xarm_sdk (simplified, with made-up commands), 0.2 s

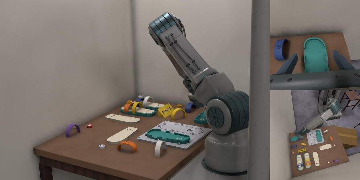R 379 -550 45, 2 -69 -73, -100 -2 0, 92. Base. Camera -406 1165 665, 54 -79 -27, -83 -55 -5
arm.set_servo_cartesian([378.7, -550.4, 44.8, -179.6, -43.5, -89.2])
arm.set_gripper_position(709)
base.move(0.0, 0.0, 0.0)

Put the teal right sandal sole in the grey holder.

arm.set_servo_cartesian([378.8, -565.4, 29.7, -179.6, -43.4, -89.2])
base.move(-0.2, 0.0, 0.0)
